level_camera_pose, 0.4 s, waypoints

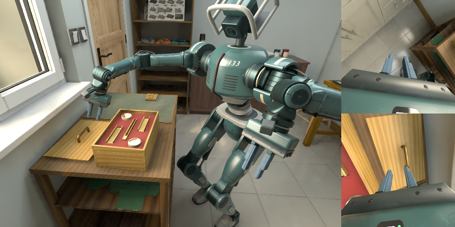R -357 446 771, -32 94 -7, -94 -31 11, 32. L 217 362 356, -28 94 -20, -56 1 83, 26. Base. Camera 578, 1 49 87, 100 -1 0
R411612443468594493406469511032 L554590339472594480444501583026 B500500500

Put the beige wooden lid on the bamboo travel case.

R397626442457590490410458512035
